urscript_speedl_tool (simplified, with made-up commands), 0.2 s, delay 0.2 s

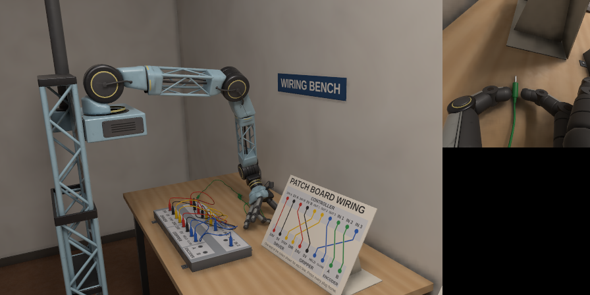R 189 751 1621, 32 68 -67, -82 -15 -55, 16, tips 0 -21 158, 30 124 157, 0 18 160, -30 125 157. Base. Camera 765, -1 24 97, 100 5 0

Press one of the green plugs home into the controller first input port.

speedl(in_tool([0.006, -0.002, -0.003, 0.00, 0.00, 0.00]), a=5)
rq_move(228)
set_thumb([0.000, 0.000, 0.000])
set_index([0.000, 0.000, 0.000])
set_middle([0.000, 0.000, 0.000])
set_ring([0.000, 0.000, 0.000])
set_base([0.000, 0.000, 0.00])
